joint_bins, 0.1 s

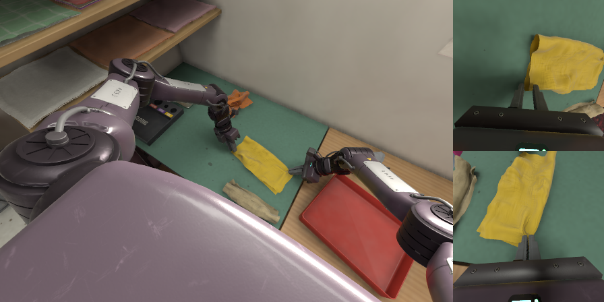R joints 63 6 -110 33 -42 36 -155, 544 -9 18, -13 57 -81, 98 21 -1, 3. L joints 66 46 -104 67 -48 18 -74, 489 270 26, -4 -37 -93, -10 -92 37, 18. Torso joints 859. Base. Head 35 59. Camera 109 40 754, 42 29 -86, 57 -82 0

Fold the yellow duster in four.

128 128 128 128 128 128 128 10 128 129 128 127 128 130 126 42 128 128 128 128 128 128
